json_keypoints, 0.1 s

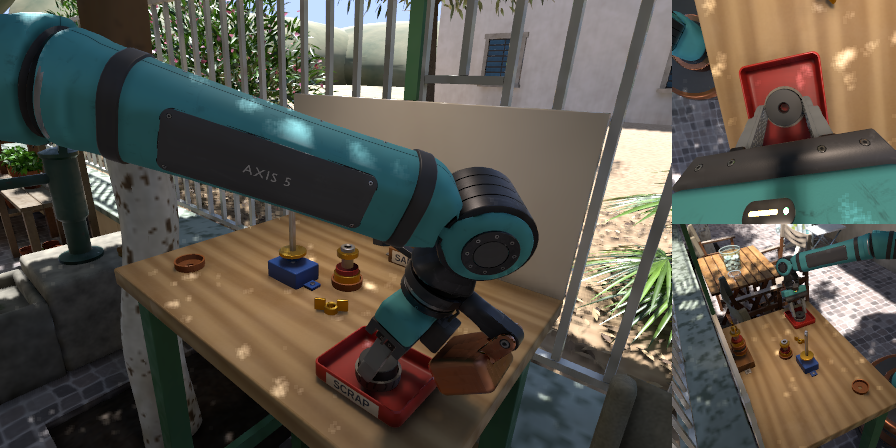R 607 -181 36, -17 39 -91, 92 40 0, 49. Camera 369 -516 366, 42 84 -35, 90 -45 2
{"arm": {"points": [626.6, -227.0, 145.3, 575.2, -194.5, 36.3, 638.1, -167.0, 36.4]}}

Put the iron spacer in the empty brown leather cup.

{"arm": {"points": [626.7, -225.6, 158.4, 580.4, -191.0, 49.3, 633.3, -168.0, 49.5]}}
